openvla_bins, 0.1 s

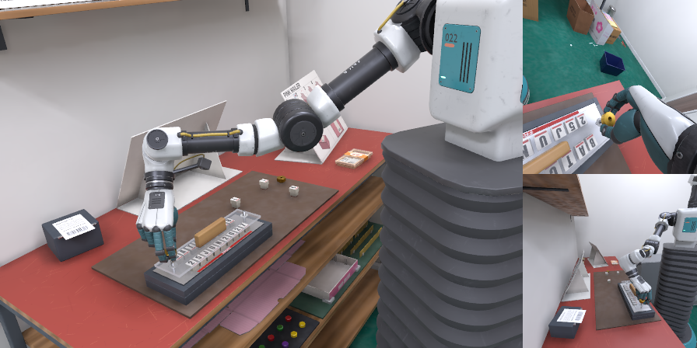R -200 171 972, 8 91 40, -1 40 -92, 22, tips 15 28 124, 23 64 125, 6 66 126, -10 43 57, -22 42 52. Base. Camera 637, -7 -91 -40

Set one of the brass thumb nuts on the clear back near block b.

128 128 127 128 127 128 19 128 128 128 128 128 128 128 128 128 128 128 130 128 128 129 128 128 128
